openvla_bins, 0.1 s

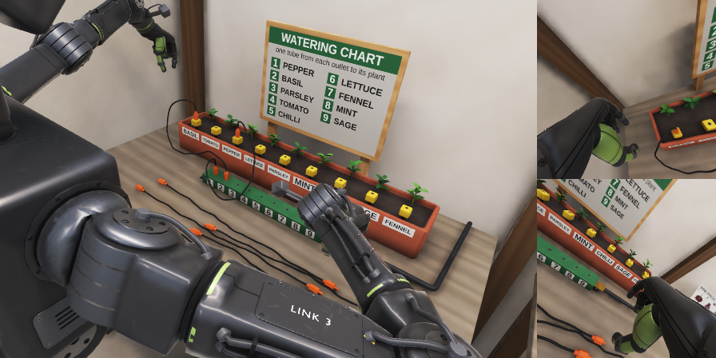R 149 128 785, 5 74 67, 62 -55 56, 45, tips 13 6 122, 15 88 123, 6 44 74, -10 41 65, -21 39 59. L -325 -367 1177, 5 87 48, -38 46 -80, 22, tips 15 -21 124, 15 -73 125, 6 -43 74, -10 -40 66, -21 -39 60. Base. Camera 664, 8 -83 -56

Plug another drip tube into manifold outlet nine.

126 129 127 127 128 129 116 128 130 126 129 124 123 128 128 128 128 128 128 128 128 128 129 129 126 128 128 128 60 128 128 128 128 128 128 128 128 128 128 128 128 128 128 128 128 128 128
